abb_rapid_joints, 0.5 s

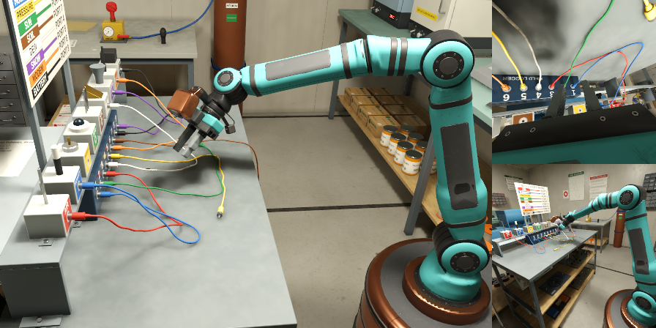R joints 16 14 95 50 49 -78, 892 -111 922, 61 42 -67, -57 82 -2, 31. Base. Camera 842 980 1521, -10 -86 -51, -99 9 4
MoveAbsJ [16.4,13.8,94.7,49.9,48.6,-78.5], vmax, fine, tool0;
g_MoveTo 31.4;
Set_base [0.0,0.0,0.0];

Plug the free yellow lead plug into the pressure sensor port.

MoveAbsJ [10.7,13.7,97.3,42.7,72.3,-102.0], vmax, fine, tool0;
Set_base [0.1,0.0,0.0];
